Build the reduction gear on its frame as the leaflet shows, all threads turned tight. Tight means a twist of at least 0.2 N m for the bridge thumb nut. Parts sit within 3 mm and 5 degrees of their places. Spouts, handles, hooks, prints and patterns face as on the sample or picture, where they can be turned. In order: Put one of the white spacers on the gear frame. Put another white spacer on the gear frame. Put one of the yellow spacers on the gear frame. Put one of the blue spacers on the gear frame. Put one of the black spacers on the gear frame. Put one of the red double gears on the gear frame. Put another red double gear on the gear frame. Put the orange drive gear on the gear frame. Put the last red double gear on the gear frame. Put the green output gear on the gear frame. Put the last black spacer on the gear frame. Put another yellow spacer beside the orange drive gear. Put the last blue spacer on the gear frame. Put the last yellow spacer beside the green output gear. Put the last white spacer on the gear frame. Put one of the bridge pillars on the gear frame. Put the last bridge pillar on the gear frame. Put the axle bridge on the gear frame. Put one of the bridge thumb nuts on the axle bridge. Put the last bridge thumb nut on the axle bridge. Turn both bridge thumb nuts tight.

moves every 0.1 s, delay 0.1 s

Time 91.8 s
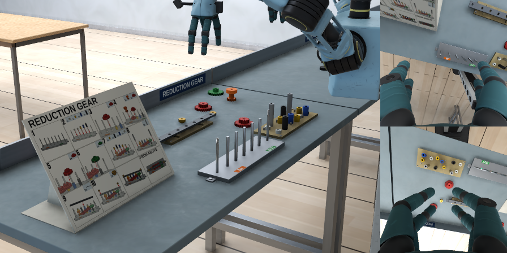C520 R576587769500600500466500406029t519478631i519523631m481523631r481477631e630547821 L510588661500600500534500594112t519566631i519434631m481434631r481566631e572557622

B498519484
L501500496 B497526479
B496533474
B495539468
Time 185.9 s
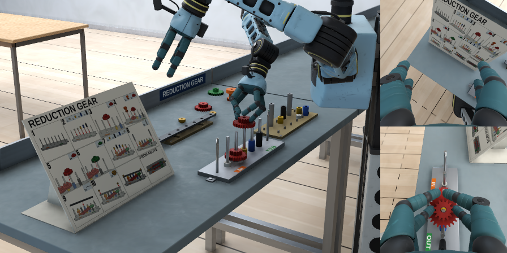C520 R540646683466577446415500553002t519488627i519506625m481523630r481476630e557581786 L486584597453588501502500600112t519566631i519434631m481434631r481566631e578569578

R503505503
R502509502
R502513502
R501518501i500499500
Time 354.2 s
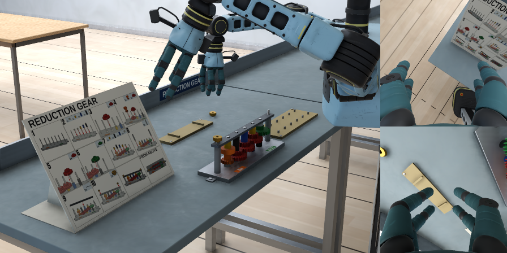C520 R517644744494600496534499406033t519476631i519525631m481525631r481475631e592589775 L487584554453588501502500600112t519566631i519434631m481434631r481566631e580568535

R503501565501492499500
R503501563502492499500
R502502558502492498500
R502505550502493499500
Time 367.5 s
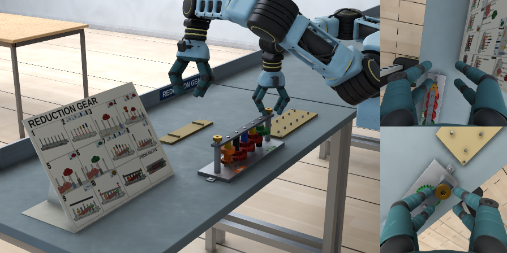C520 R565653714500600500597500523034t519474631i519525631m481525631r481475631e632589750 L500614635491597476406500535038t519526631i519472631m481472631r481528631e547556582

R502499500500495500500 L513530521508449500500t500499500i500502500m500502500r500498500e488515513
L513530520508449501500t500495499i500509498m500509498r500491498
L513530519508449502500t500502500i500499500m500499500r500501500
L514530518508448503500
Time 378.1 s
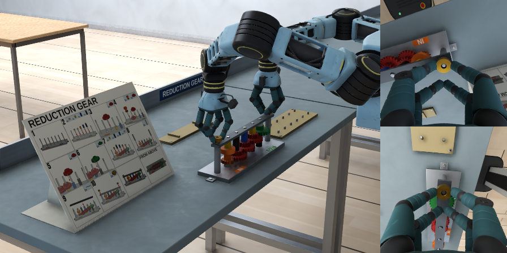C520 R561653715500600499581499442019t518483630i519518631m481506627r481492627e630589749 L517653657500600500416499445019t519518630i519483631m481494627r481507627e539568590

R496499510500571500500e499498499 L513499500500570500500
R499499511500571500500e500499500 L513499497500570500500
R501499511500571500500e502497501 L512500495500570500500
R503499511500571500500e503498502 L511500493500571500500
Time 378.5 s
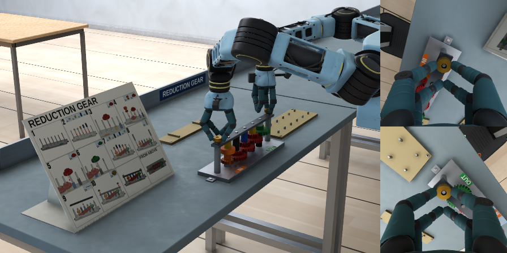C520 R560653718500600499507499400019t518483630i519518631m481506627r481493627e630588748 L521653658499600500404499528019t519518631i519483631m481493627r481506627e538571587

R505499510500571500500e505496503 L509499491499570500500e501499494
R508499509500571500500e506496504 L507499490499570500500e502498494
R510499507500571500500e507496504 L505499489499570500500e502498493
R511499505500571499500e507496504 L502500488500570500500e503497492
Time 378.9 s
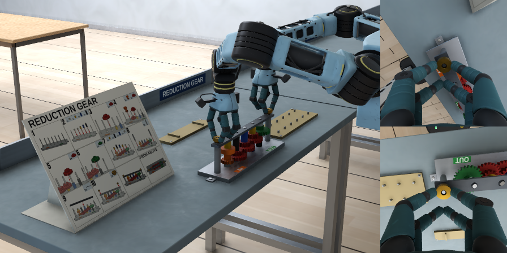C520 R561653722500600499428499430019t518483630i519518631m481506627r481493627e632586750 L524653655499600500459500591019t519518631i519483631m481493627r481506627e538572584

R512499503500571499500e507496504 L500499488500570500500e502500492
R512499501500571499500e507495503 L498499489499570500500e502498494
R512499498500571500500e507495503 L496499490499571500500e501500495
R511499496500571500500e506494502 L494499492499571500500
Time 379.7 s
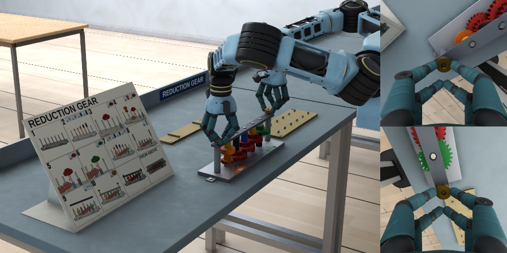C520 R568653721500600499444500583019t518482631i519517631m481506627r481493627e637582752 L521653649500600500597500526019t519518631i519483631m481493627r481506627e540571579

R502499489500571500500e495494496 L490499503500571500500e498500508
R500499489500571500500e494493495 L492499505500571500500
R498499490500567500500e492494494 L493499506500566500500
R499499493500546500500e493496495 L496500505500546501500
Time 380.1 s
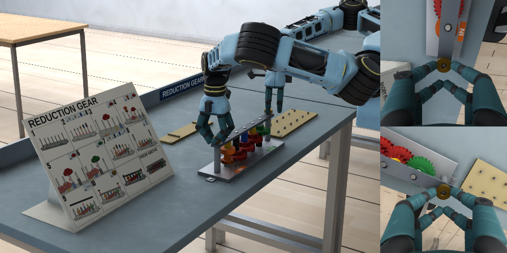C520 R568653717500600499528501596019t518482631i519517631m481506627r481493627e635580750 L517653649500600500582500443019t519518631i519483631m481493627r481506627e539572581

R500499496500523500500 L499499502500524501500
R501499498500507500500
hold
hold
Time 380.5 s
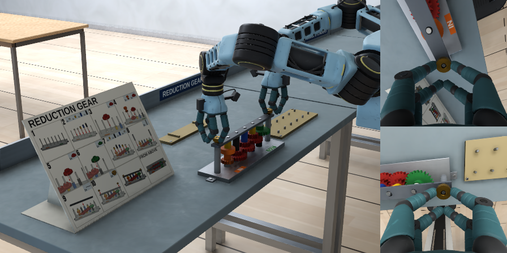C520 R567653716500600500564500577019t518482631i519517631m481506627r481493627e634579749 L515653651500600500552500415019t519518631i519483631m481493627r481506627e538573582

hold
hold
hold
L501499498
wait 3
R502499500500499500500t500505499i500492498m500499500r500501500 L502499498500498500500t500495498i500508497m500502499r500498499
R502499500500493500500t500499500i500499500m500499500r500500499 L502499498500493500500t500501500i500501500m500501500r500501500
R504499503500473500500t500498500i500502500m500502500r500498500 L504499496500473500500t500502500i500498500m500498500r500502500
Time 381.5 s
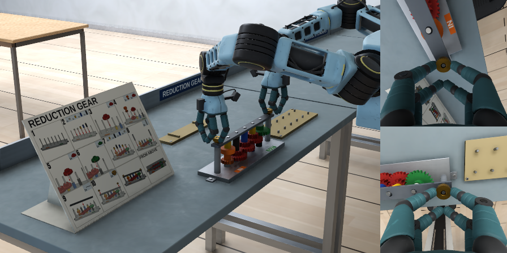C520 R567653716500600500563500577019t518482631i519518631m481506627r481492627e634579749 L516653651500600500553500415019t519517631i519482631m481493627r481506627e538573581

R505500507500451500500t500496500i500504500m500504500r500496500 L507499494500452500500t500505500i500497500m500496500r500504500
R504500510500436501500t500494500i500506500m500511502r500491502e506507505 L510499493500436500500t500507500i500494499m500489501r500510501
R502500511500431501500m500513503r500489503e505506504 L511500495500431500500t500504501i500494500m500488503r500512503
R500499511500430501500t500498500i500503500m500512503r500489503e503506503 L512500497500430500500t500502500i500496499m500488503r500511503
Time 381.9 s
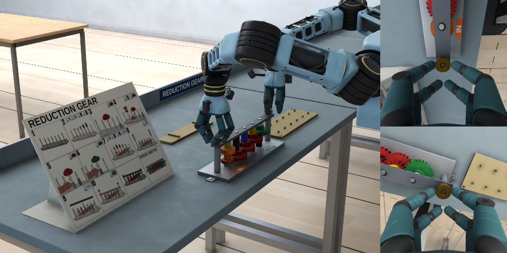C520 R568653718500600500520500598027t518478631i519521631m481510628r481489627e636581751 L517653649500600500586500449028t519522631i519478631m481489628r481511627e539570581

R498499511500429500500m500509502r500492502e501506502 L512499500500430500500i500499500r500508502
R496500510500429500500e499506501 L512499502500430500500i500501500m500495502r500505502
R494500508500429500500r500497501 L511499504500429501500m500497501
R492500505500429500500m500502500 L510499506500429501500e503489512
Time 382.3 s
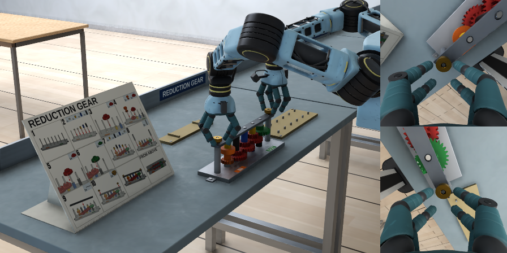C520 R568653721500600500438500579033t518476631i519524631m481522631r481478630e637582752 L521653649500600500595500532033t519524631i519474631m481478631r481522630e541567581

R491499503500429501500 L509499508500429501500i500501500r500501500e500497509
R490499501500429501500 L506499509501430500500r500501500e499499510
R490499499500429501500 L504500510501430500500e497503509
R490499497500429500500 L502500511501430500500e498501512
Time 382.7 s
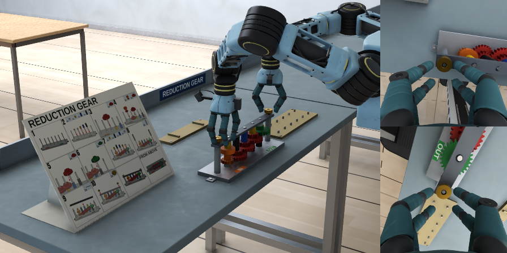C520 R564653723500600499400500503032t518476631i519524631m481524631r481477631e635585751 L524653651499600499536501593032t519524631i519476631m481477631r481523631e542564585

R491500494500429500500 L500500511500429500500e496505510
R493500493500429500500 L497499510500429500500e497503511
R494499491500429501500 L495499509500430500500e496506509
R497499490500430501500 L493499507501430501500e498503509
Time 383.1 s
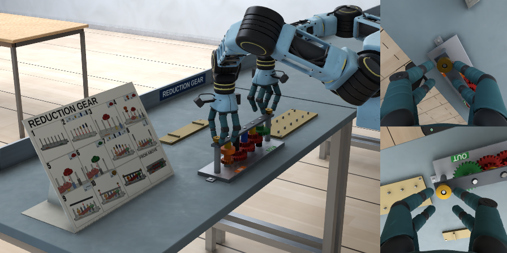C520 R561653721501600499434500425032t518476631i519524631m481524631r481477631e631587749 L524653655500600500452500588032t519524631i519476631m481477631r481524631e541565588

R499500488500430501500 L492499505500430501500e497505507
R502500488500429501500 L491499503500430500500e498503506
R503499489500429501500 L490499501500430500500e499501506
R506499490500429500500 L490500499501430500500e498503502
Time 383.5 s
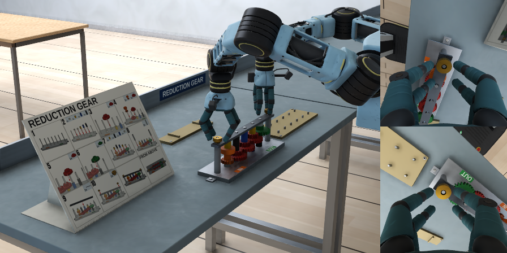C520 R559653718500600499514499401032t518476631i519524631m481524631r481477631e629588748 L521653657500600500402500520032t519524631i519476631m481477631r481524631e540566590

R508499491500429500500 L490499497500429501500e499502501
R510500493500429500500 L492499494500429501500
R511500495500429501500e505503504 L493499492500429501500e500501497
R512500497500430501500e506502504 L495499490501430500500e500500495
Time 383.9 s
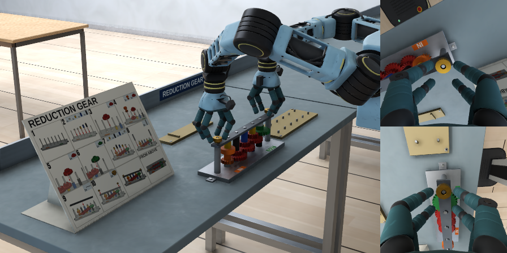C520 R561653715500600500585500448032t518476631i519524631m481524631r481477631e630589749 L517653657500600500421500438032t519524631i519476631m481477631r481524631e540566591

R512499499500434500500e507501504 L497500490501434500500e501498495
R509499500500454500500e505501503 L499499492500454500500e502496499
R505499500500476500500
L501499499500493500500
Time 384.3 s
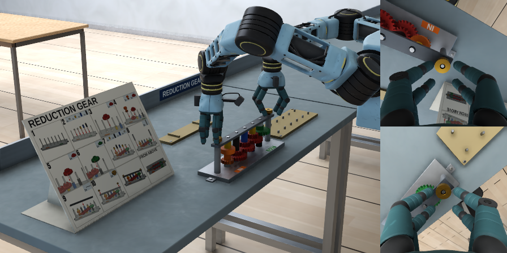C520 R565653714500600500597500523032t518476631i519524631m481524631r481477631e632590750 L515653653500600500488500401032t519524631i519476631m481477631r481524631e541565589

R501500500
hold
hold
hold
R501499500500502500500t500505500i500494500m500496500r500505500 L501499501500502500500t500496500i500505500m500505500r500495500
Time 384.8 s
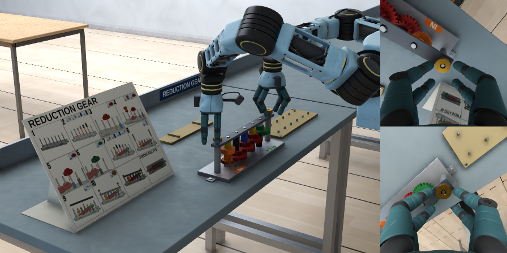C520 R565653714500600500595500530032t518476631i519524631m481524631r481477631e633590750 L515653653500600500494500400032t519524631i519476631m481477631r481524631e541565589

R501499500500504500500 L501499501500503500500
Ri500494500m500496500 L501499501500503500500t500496500i500505500m500505500r500495500
R500500499500506500500t500505500i500495500m500496500r500505500 L501499501500506500500t500496500i500505500m500505500r500495500
R497500499500525500500m500496500 L502500504500525500500t500496500i500505500r500496500
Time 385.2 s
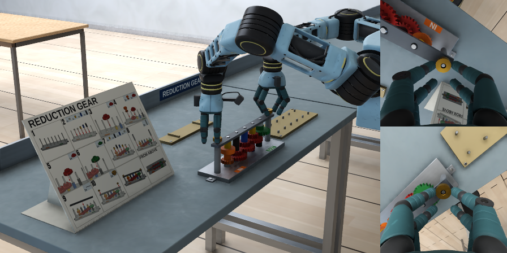C520 R565653714500600500596500526023t518480631i519519631m481520631r481481631e632590750 L515653654500600500491500400023t519520631i519480631m481481631r481519631e541565589

R494500499500548500500t501500500i500498499m500498500r500501500 L504500507500547500500t500499500i500503499m500503499r500497499
R491500501500564500500t500503498i500492497m500496498r500504498e492498495 L506500509500563500500t500496498i500509497m500507497r500492497e495511503
R491500503500569500500t500507497i500487495m500491497r500509496e492496494 L508500508500569500500t500492497i500514495m500512495r500488495e495511501
R491499506500570500500t500510496i500484494m500488495r500513495e494496495 L509499507500570500500i500514494m500511495r500489495e495511500
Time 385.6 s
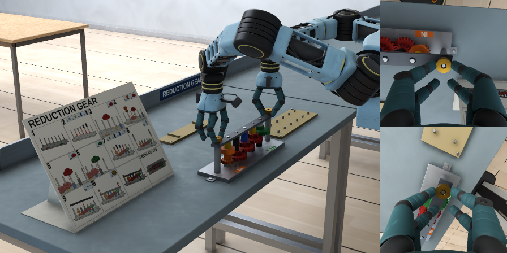C520 R563653714500600500595500470021t519481631i519518631m481516630r481485630e631590749 L516653656500600500439500421020t519518631i519482631m481487630r481513630e540567590

R493499507500571500500t500509497e495498496 L511499505500570500500t499491497i500515495m500509497r500491497e496509499
R495499509501571500500t500509497i500484494m500494498e497499498 L512499503500570500500e496509498
R497499510501571500500e499498499 L512499500500571500500r500496499e497508496
R499499511500571500500r500502499e501498500 L512499498500571500500t500491497e497509494
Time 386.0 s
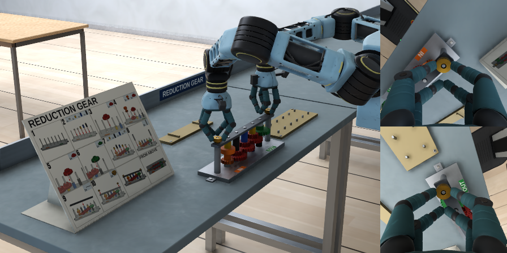C520 R560653717500600500538500408019t518482630i519518631m481508627r481494627e629588748 L519653658500600500400500495019t518517630i519482631m481494627r481506627e538570589

R502499511500571500500e504497502 L512499496500571500500
R504499511500571500500e503498502 L511499493500570500500
R506499510500571500500e505497503 L509499491500570500500e502498493
R509499509500571500500e507496504 L507499490500570500500
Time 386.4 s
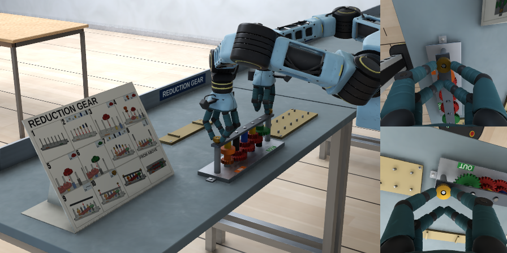C520 R560654721500600500454500411019t518482630i519518631m481507627r481494627e630587749 L523653656500600500432500573019t519518630i519482631m481494628r481506628e537573586

R510499507500571500500e507496504 L505499489500570500500e503495493
R512499505500571499500e507496504 L502500488500571500500e502498492
R512499502500571499500e506496503 L500500488500571500500
R513499500500571500500e507495503 L498499489500571500500e502498494
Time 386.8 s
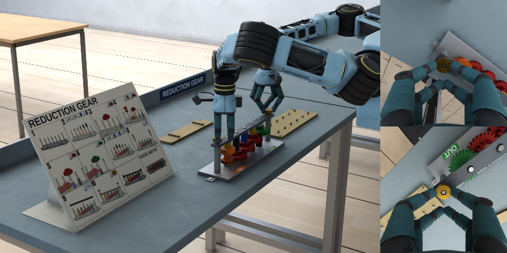C520 R563654723500600500402500479019t518482630i519518631m481507627r481494627e633586751 L524653653500600500512500599019t519518630i519483631m481494628r481506628e539572582

R512499497500571500500e505495502 L495499490500570500500
R512499495500571500500e505495502 L493499491500570500500e502497497
R511499493500571499500e503495500 L492499493500570500500e501498498
R509499491500571500500e501494499 L491499495500571500500e499502501
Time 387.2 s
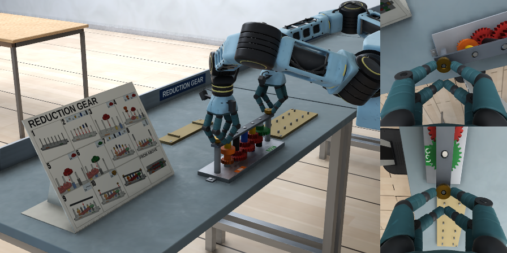C520 R567654722500600500421500562019t518482630i519518631m481507627r481494627e636584752 L522653649500600500584500555019t519518630i519483631m481494628r481506628e539571579

R507499490500571500500e499494498 L490499498500571500500
R504499489500571500500e497494497 L490500500500571500500e498501506
R502499488500571500500e494494495 L490500502500570501500
R499499489500571500500e492494494 L491499505500570501500
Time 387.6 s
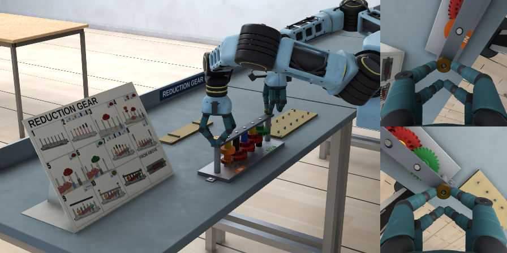C520 R569654719500600500497500600019t518482630i519518631m481507627r481494627e636582751 L518653649500600500596500471019t519518630i519483631m481494628r481506628e539572579

R498499490500567500500e492495494 L493499506500566500500
R498499493500547500500e495496496 L496499505500547500500
hold
L500499500
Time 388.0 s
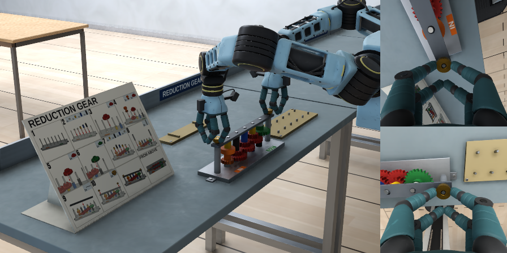C520 R568654716500600500563500578019t518482630i519517631m481507627r481494627e634579749 L516653651500600500554500416019t519518630i519483631m481494628r481506628e538573582

hold
hold
R501499500500499500500t500507498i500488496m500498499 L501499499500498500500t500493498i499511496m500503499r500497499
R502499500500493500500t500502500i500496499m500499500r500501500 L502499498500493500500t500498500i500504499m500501500r500499500
R503499503500473500500t500499500i500501500m500501500r500499500 L504499496500473500500t500501500i500499500m500499500r500501500
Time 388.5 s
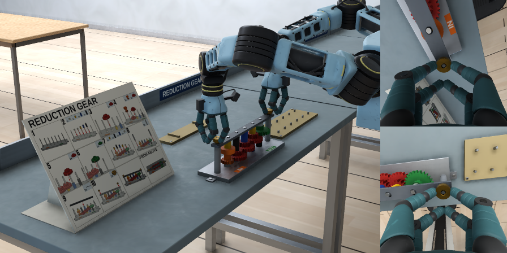C520 R568654716500600500564500577019t518482630i519517631m481507627r481494627e634579749 L515653651500600500553500415019t519518631i519482631m481493628r481507628e538574581

R505499507500451501500t500497500i500503500m500503500r500497500 L507499494500452500500t500503500i500497500m500497500r500503500
R504499510500436501500t500495499i500505499m500505500r500495500e507507506 L509500494500436500500t500505500i500495500m500495500r500505500
R503500511500431500500t500494500i500506499m500511502r500488502e506506505 L511499495500431500500t500507500i500494500m500488502r500512502
R500500511500429500500t500496500i500504500m500512503r500487503e503506503 L512500497500430500500t500505500m500487502r500513502
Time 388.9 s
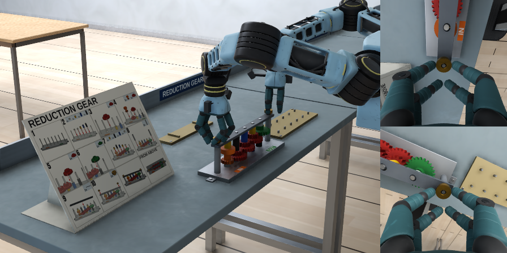C520 R569653718500600500511500599027t518478630i519521631m481511627r481490627e636581751 L517653649500600500591500458027t519522631i519478631m481490628r481510628e539571581

R498500511500429500500t500499501m500510503r500489503e501507502 L512500499500430500500t500501500i500498499m500489502r500511502
R495499509500429500500m500507502r500493502e499507501 L512499502500429500500m500493502r500507502
R494500508500429500500r500496501e495507499 L512499504500429500500i500501500
R492500506500428500500r500497501e494506498 L511499506500429500500
